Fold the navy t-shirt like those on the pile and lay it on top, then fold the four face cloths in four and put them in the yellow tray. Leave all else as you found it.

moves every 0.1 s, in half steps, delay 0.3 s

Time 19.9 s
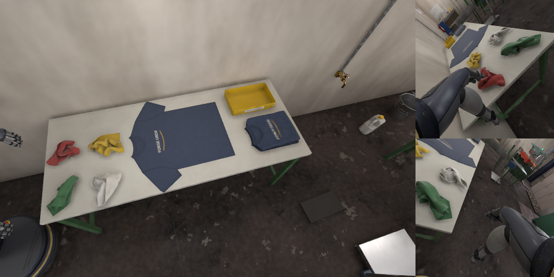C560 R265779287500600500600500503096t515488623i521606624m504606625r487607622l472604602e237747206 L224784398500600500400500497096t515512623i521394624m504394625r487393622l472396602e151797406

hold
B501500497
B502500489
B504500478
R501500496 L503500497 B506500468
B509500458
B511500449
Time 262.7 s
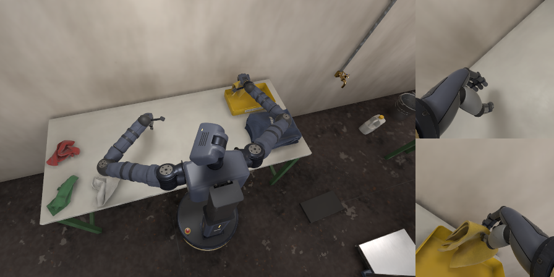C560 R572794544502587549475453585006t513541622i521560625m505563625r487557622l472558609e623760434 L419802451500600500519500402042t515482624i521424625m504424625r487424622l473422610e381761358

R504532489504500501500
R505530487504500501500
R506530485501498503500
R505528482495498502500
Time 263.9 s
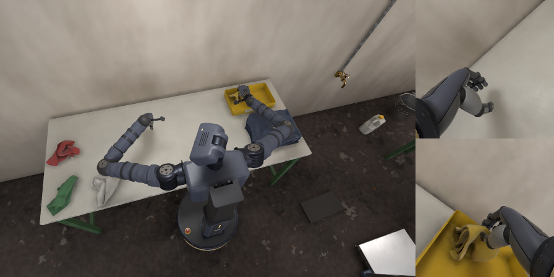C560 R574813536495587550476451584006t513541622i521560625m505562625r487557622l472558609e628768428 L419802451500600500519500402042t515482624i521424625m504424625r487424622l473422610e381762358

R502508490494500500500
R502506494
R501502498498500499500
hold
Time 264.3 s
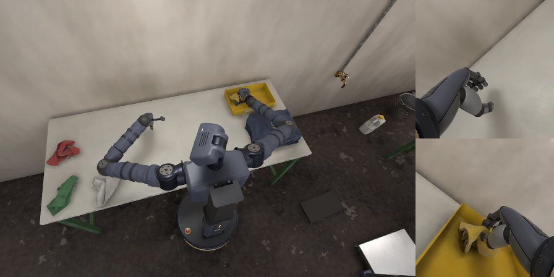C560 R575817532495590543475458587006t513540622i521560625m505562625r487557622l472558609e630766427 L419802451500600500519500402042t515482624i521424625m504424625r487424622l473422610e381762358

hold
hold
hold
R500490504498500499500
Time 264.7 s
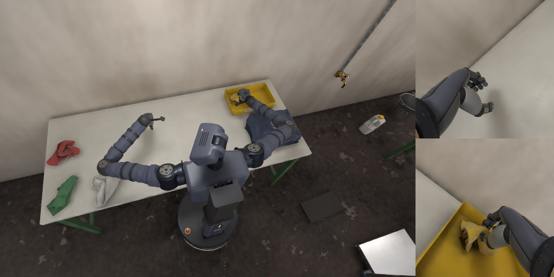C560 R575818531496591541475460588006t513540622i521560625m505562625r487557622l472558609e630766427 L419802451500600500519500402042t515482624i521424625m504424625r487424622l473422610e381762358

R498478510494500498500
R497466514491500496500
R494458515487500495500
R494450515485502494500
R496446509485502494500
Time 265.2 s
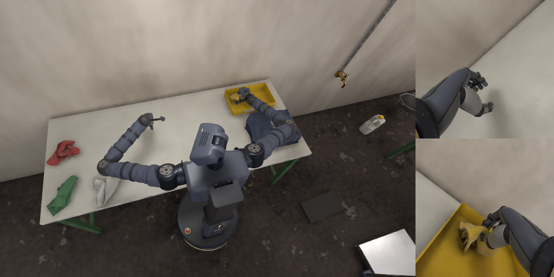C560 R575815533496592538474462589006t513540622i521560625m505562625r487557622l472558609e629764428 L419802451500600500519500402042t515482624i521424625m504424625r487424622l473422610e381762358

R499444504485506494500e488468515
R496446499488512493500e485470518
R495448492489516494500
R492448486489518494500
